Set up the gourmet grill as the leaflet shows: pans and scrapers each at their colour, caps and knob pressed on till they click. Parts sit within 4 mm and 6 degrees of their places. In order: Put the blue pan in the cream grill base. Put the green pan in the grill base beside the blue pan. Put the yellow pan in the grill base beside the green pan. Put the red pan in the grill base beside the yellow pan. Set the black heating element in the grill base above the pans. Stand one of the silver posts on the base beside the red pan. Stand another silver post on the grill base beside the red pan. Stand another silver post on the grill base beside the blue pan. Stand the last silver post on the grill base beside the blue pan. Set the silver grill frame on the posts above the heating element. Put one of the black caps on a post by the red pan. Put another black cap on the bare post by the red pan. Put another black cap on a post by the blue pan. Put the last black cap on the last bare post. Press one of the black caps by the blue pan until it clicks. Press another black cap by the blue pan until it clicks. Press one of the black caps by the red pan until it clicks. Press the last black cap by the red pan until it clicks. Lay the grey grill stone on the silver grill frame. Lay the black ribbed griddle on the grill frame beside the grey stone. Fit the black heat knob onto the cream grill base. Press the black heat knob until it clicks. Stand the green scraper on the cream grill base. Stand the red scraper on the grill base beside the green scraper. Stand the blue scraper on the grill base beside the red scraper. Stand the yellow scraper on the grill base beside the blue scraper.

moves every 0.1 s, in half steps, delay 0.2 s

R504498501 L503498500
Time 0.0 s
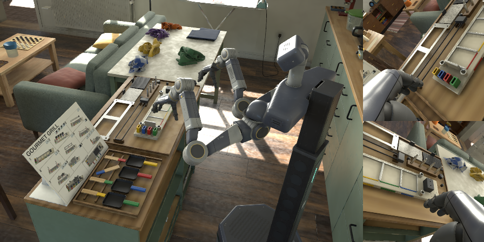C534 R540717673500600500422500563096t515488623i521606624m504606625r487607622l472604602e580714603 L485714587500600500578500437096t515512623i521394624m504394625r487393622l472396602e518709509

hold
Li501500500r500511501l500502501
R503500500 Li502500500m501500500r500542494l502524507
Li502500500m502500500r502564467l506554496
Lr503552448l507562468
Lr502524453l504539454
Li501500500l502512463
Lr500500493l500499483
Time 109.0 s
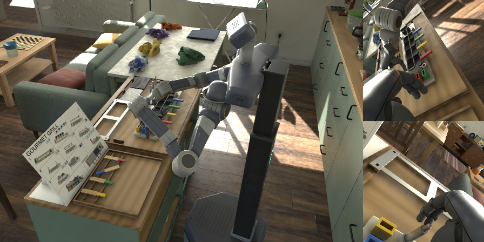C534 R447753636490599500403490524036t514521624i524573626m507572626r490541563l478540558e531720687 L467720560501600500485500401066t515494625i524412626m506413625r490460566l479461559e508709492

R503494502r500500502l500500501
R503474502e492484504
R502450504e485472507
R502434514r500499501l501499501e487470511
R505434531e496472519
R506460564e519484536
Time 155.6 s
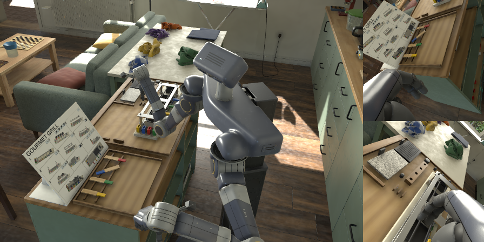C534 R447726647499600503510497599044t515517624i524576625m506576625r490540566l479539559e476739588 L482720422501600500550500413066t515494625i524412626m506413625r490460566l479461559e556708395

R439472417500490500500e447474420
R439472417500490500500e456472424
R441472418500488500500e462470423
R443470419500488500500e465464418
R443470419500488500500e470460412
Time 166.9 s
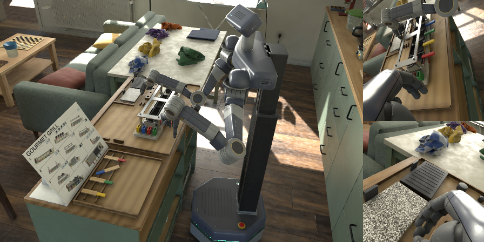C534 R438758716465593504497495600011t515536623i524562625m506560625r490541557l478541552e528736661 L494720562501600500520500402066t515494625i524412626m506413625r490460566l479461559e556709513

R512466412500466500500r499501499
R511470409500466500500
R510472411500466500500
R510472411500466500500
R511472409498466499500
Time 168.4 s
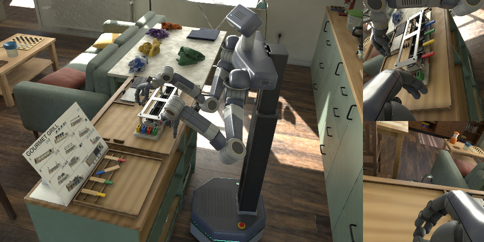C534 R446734641477594475417494556011t515536623i524562625m506560625r490542556l478542551e543735645 L494720562501600500520500402066t515494625i524412626m506413625r490460566l479461559e556708513

R504534488
R503524500498498499500
hold
hold
hold
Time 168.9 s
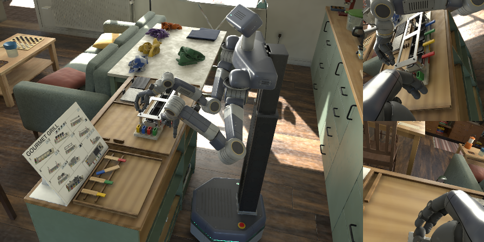C534 R446741635478594473414495550011t515536623i524562625m506560625r490542556l478542551e545738646 L494720562501600500520500402066t515494625i524412626m506413625r490460566l479461559e556708513

R503508507503500500500
R503518510
R503522507
R502518504
R503510502
hold
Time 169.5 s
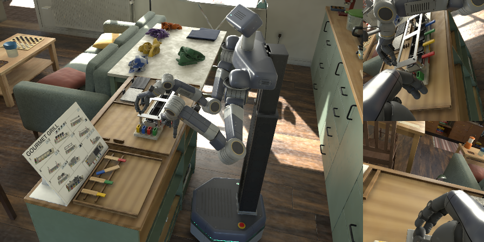C534 R446744636479594474414495550010t515536623i524562625m506560625r490542556l478542551e547740648 L494720562501600500520500402066t515494625i524412626m506413625r490460566l479461559e556709513

hold
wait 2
R502500501t500507498i499496499m500496499
Rt500502500i500499500m500499500
Rt500499500i500501500m500501500
Rt500498500i500502500m500502500
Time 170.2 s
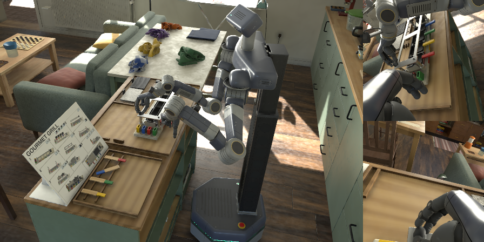C534 R446745636479594474414494550011t515535624i524562625m506560625r490542556l478542551e547740648 L494720562501600500520500402066t515494625i524412626m506413625r490460566l479461559e556709513

Rt500497500i500504500m500504500
Rt500496500i500505500m500505500
Rt500489500i500509500m500510500r500500503l500499504
R503496502500500500500t500489500i500507500m500509500r500499504l500499503
Rr500500505l501498506
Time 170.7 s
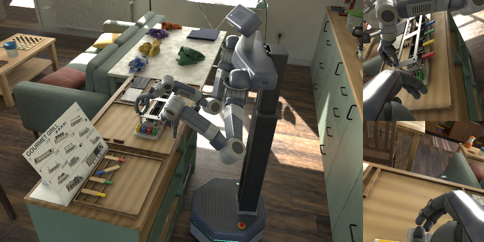C534 R446745636479594474414495550023t515529624i524569625m506567625r490542557l478541552e547740648 L494720562501600500520500402066t515494625i524412626m506413625r490460566l479461559e556709513

R502498501r500500504l501499503
Rr500500504l500500503
Rr500500502l500500502
R500494503r500500502
R503474502l501500501e492486484
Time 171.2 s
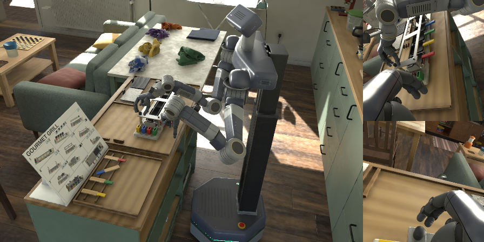C534 R446745636479594474414495550037t515521624i524573625m506573625r490542563l478540557e547740648 L494720562501600500520500402066t515494625i524412626m506413625r490460566l479461559e556709513

R505454506500498500500l501500501
R512452521504488501500r500499501
R520462541507478500500
R525478555508470499500l500499501
R528494560508466499500r500499501
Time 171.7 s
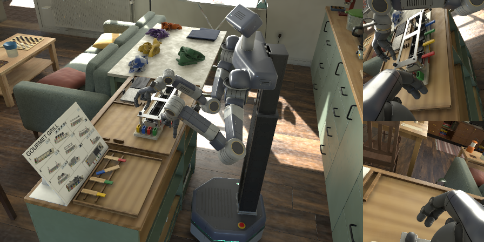C534 R449736641481595475410493542037t515521624i524573625m506573625r490541565l479540559e544738647 L494720562501600500520500402066t515494625i524412626m506413625r490460566l479461559e556709513

R530502561510464500500
R528500560510464500500
R528500560510466500500
R528502560510466500500
R528502560510464500500
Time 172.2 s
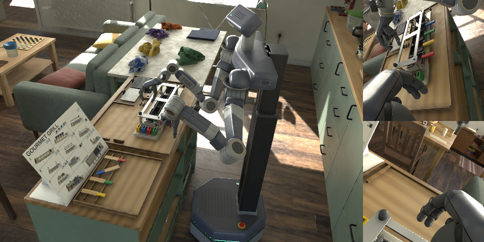C534 R456735657489597479401491510037t515521624i524573625m506573625r490540566l478539560e542742655 L494720562501600500520500402066t515494625i524412626m506413625r490460566l479461559e556709513

R528500560508464499500
R528500560508466499500
R528502560510466500500e474496523
R530502561510464500500e472494525
R529500558510464500500e471492531
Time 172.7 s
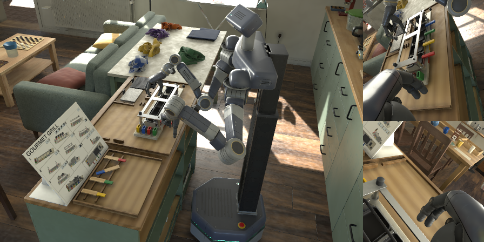C534 R464736674495599486403492476037t515521624i524573625m506573625r490540566l478539560e536742663 L494720562501600500520500402066t515494625i524412626m506413625r490460566l479461559e556709513

R528500560510466500500
R527500559509466501500e479504564
R519498548509474501500e499522603
R519502536506482499500e517524613
R519504528502484497500e519514593
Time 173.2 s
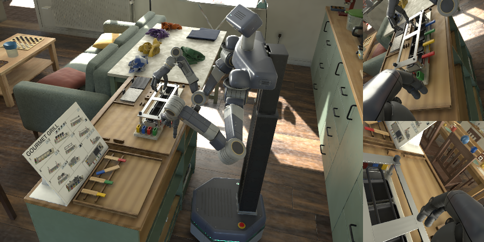C534 R471736689497600495415495447037t515521624i524573625m506573625r490540566l478539560e531743679 L494720562501600500520500402066t515494625i524412626m506413625r490460566l479461559e556709513

R516502526503484500500e515506575
R520500541504486501500e520502578
R532502565504486501500e531500594
R541504584504492501500e543498595
R545504594502504501500e548498574
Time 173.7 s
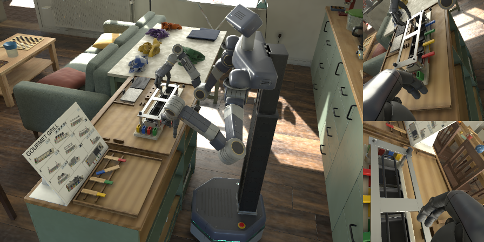C534 R475737698499600498424498436037t515521624i524573625m506573625r490540566l478539560e536745698 L494720562501600500520500402066t515494625i524412626m506413625r490460566l479461559e556709513

R549502597499514502500e547500554
R547502596499520502500e549500545
R547502596499522502500e553496546
R547502596499524502500e558494547
R547502596499524502500e559492545
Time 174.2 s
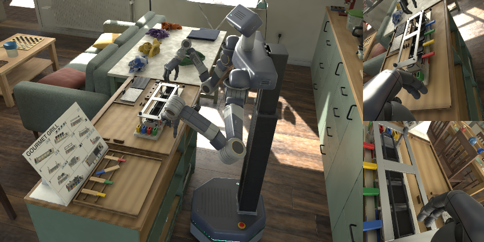C534 R489738726497600499417497444037t515521624i524573625m506573625r490540566l478539560e552745720 L494720562501600500520500402066t515494625i524412626m506413625r490460566l479461559e556709513

R547502596499522502500e560486543
R547504596499522502500e561482542
R547506596499522502500e564480538
R543514588502520501500e557484527
R536536573502518501500e540500502
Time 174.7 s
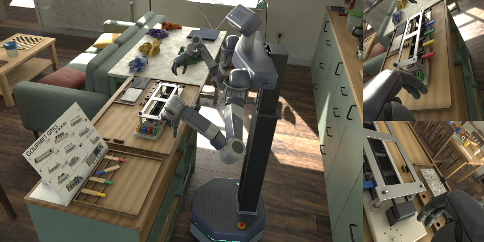C534 R501739752496600498407495463037t515521624i524573625m506573625r490540566l478539560e569741731 L494720562501600500520500402066t515494625i524412626m506413625r490460566l479461559e556709513

R527560552499514502500e525516479
R515574528
R506574509
R502564501
R503544500
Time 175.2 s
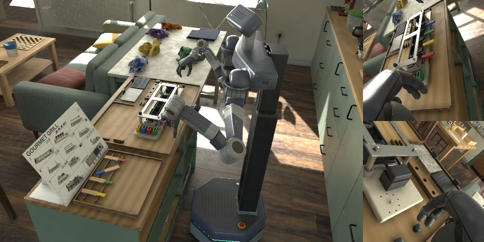C534 R507753764494600498404494473037t515521624i524573625m506573625r490540566l478539560e576743728 L494720562501600500520500402066t515494625i524412626m506413625r490460566l479461559e556709513

R503518500
hold
hold
R501500498
Rt500501500i500497500m500498500
R500516497t500504500i500495500m500495500
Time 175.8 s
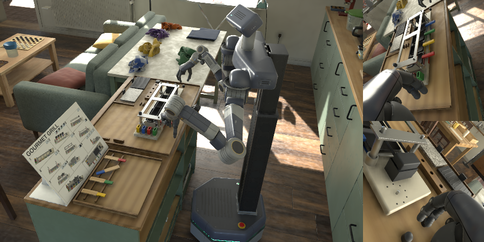C534 R507761764494600498404494473037t515521624i524573625m506573625r490540566l478539560e576747723 L494720562501600500520500402066t515494625i524412626m506413625r490460566l479461559e556709513

R498536496503502500500i500495500
R498544496m500496500
R500540497500500500500t500499500m501500500
R501524498t500504499i499497499m500498499r500500499l501501499
R503508500t500499500i499500500m500501500r501500500l501500500
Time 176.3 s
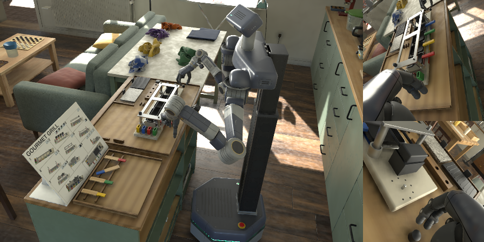C534 R506770763495600499404495473028t515524624i524568625m506568625r490540566l478539560e576749719 L494720562501600500520500402066t515494625i524412626m506413625r490460566l479461559e556709513

Rt500503500i500498500m500498500r500500499l500500499
R502500501t500506499i500497499m500497499r500500498l500500498
Rt500499500i501499500m500499500r499500500l500500501
Rt500502501i500497501m500496501r500500501l500500501
Ri500498501m500497501
Ri500496500m500496500
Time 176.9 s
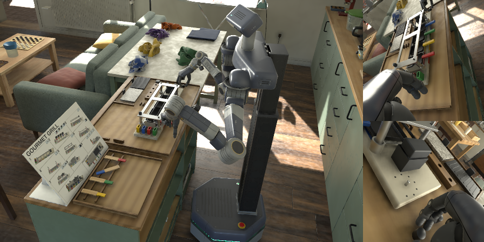C534 R506771763495600499404495473023t515528623i524565625m506566624r490540565l479539559e576749718 L494720562501600500520500402066t515494625i524412626m506413625r490460566l479461559e556709513

Rt500504500i500494500m500495500
Rt500505500m500495500
Rt500505500i500495500m500495500
Rt499500500i500493500m500495500
Rt500503499i500497499m500499499
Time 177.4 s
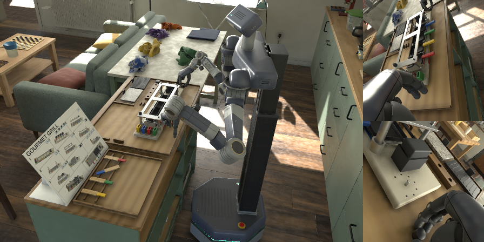C534 R506771763495600499404495473013t515531625i524559626m506559626r490540566l478539560e576749718 L494720562501600500520500402066t515494625i524412626m506413625r490460566l479461559e556709513

Rt501508497i499497498m500498498r500500499l501500499
Rt502514496i499497498m500497498r500500497l501500497
Ri499495498m500495498
Rt501511497r500500497
Rr500500497l501501497
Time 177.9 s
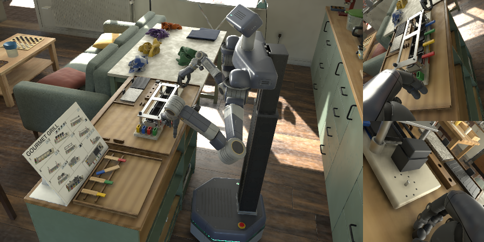C534 R506771763495600499404495473010t515533624i524558626m506558625r490540564l479539558e576749718 L494720562501600500520500402066t515494625i524412626m506413625r490460566l479461559e556709513

Ri498494498
Rr500500497
Rr500500497l500500498
hold
hold
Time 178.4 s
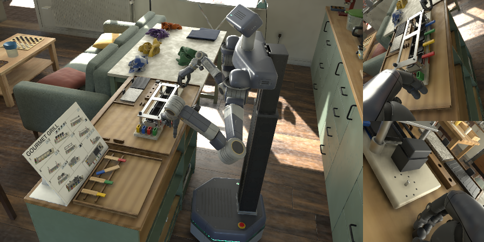C534 R506771763495600499404495473009t515534624i524557626m507558625r490540560l479540554e576749718 L494720562501600500520500402066t515494625i524412626m506413625r490460566l479461559e556709513

Rr500501498l500501498
R501500498
hold
Rr499501499l500501499
R503498500
hold
R503490500r500502499
R503470500
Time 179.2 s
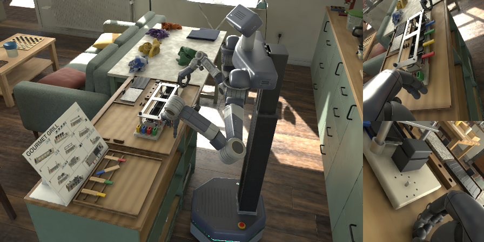C534 R506771763495600499404495473009t515534624i524557626m507558625r490541556l478541551e576749718 L494720562501600500520500402066t515494625i524412626m506413625r490460566l479461559e556709513

R500446500
R500428500
R503418500
R502416497
R498418486
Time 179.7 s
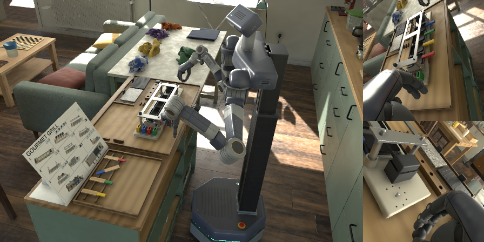C534 R506758763495600499404495473009t515534624i524557626m507558625r490543556l478541551e575747723 L494720562501600500520500402066t515494625i524412626m506413625r490460566l479461559e556709513

R493424465
R487438443
R481464420
R478484408
R476492404
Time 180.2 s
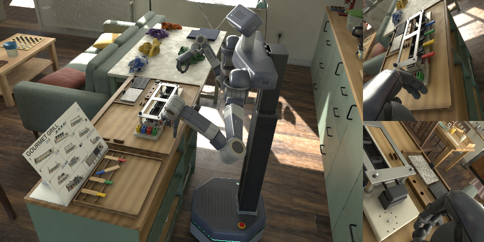C534 R504739754495600499404495473009t515534624i524557626m507558625r490543556l478541551e572742730 L494720562501600500520500402066t515494625i524412626m506413625r490460566l479461559e556709513

R477494402e489514475
R477494402e489512477
R477494402e484510478
R477496402
R476496404
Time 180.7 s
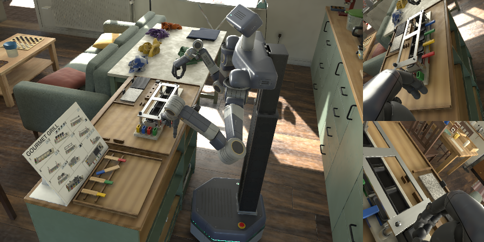C534 R496736724495600499404495473009t515534624i524557626m507558625r490543556l478541551e567747722 L494720562501600500520500402066t515494625i524412626m506413625r490460566l479461559e556709513

R476494404
R476494404
R477494402
R479494403e454488502
R477494405e448484504
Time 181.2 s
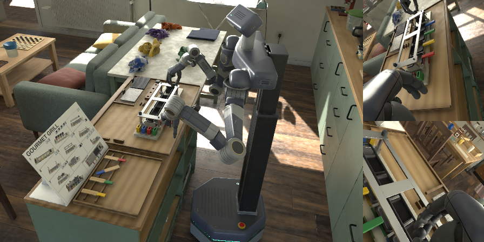C534 R489735696495600499404495473009t515534624i524557626m507558625r490543556l478541551e558747719 L494720562501600500520500402066t515494625i524412626m506413625r490460566l479461559e556709513

R476494404t502510497m499494497
R476494404
R476494404
R476494404
R479494403
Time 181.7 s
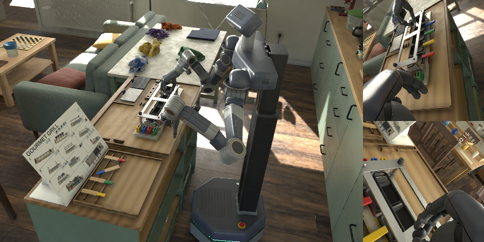C534 R482734669495600499404495473009t516533624i524557626m506558625r490543556l478541551e541742717 L494720562501600500520500402066t515494625i524412626m506413625r490460566l479461559e556709513

R479494403
R477494405e434466458
R477494405e438464453
R480502409e451472448
R482518423t500510497m500496498
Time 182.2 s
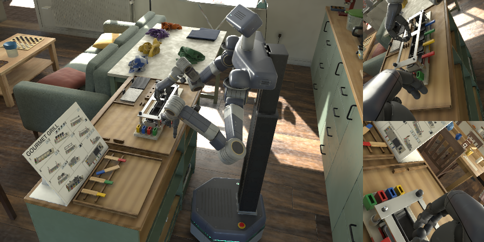C534 R475732642495600499404495473009t516533624i524557626m506558625r490543556l478541551e522733705 L494720562501600500520500402066t515494625i524412626m506413625r490460566l479461559e556709513

R487532446
R494540474
R500534493
R503518502
hold
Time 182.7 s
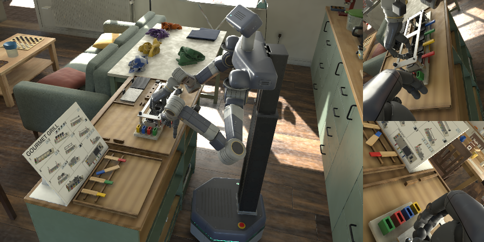C534 R471741628495600499404495473009t515533624i524557626m506558625r490543556l478541551e520734698 L494720562501600500520500402066t515494625i524412626m506413625r490460566l479461559e556709513

hold
hold
hold
hold
R502498504
hold
